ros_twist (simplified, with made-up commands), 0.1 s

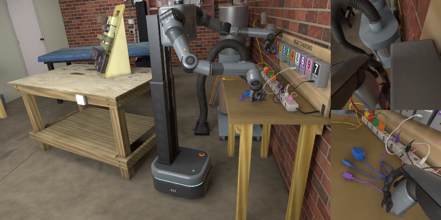R 553 -149 884, -30 16 -94, 60 80 -6, 0, tips 18 45 108, 25 57 109, 6 45 64, -14 43 56. L 630 572 1024, 40 -8 -91, 60 -73 33, 0, tips 15 -34 107, 25 -54 109, 6 -45 63, -14 -43 56. Base. Camera 655 -1568 1438, -40 83 -39, 91 41 -8

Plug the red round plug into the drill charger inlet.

right_twist: {linear: {x: 0.000, y: 0.000, z: 0.000}, angular: {x: 0.00, y: 0.00, z: 0.00}}
right_gripper: {position: 0.000}
right_thumb: {thumb_x: 0.000, thumb_y: 0.000, thumb_z: 0.000}
right_index: {index_x: 0.000, index_y: 0.000, index_z: 0.000}
right_middle: {middle_x: 0.000, middle_y: 0.000, middle_z: 0.000}
right_ring: {ring_x: 0.000, ring_y: 0.000, ring_z: 0.000}
left_twist: {linear: {x: 0.013, y: 0.003, z: -0.001}, angular: {x: 0.00, y: 0.00, z: 0.00}}
left_gripper: {position: 0.000}
left_thumb: {thumb_x: -0.004, thumb_y: -0.012, thumb_z: 0.000}
left_index: {index_x: 0.000, index_y: 0.000, index_z: 0.000}
left_middle: {middle_x: 0.000, middle_y: 0.000, middle_z: 0.000}
left_ring: {ring_x: 0.000, ring_y: 0.000, ring_z: 0.000}
cmd_vel: {linear: {x: 0.000, y: 0.000}, angular: {z: 0.00}}
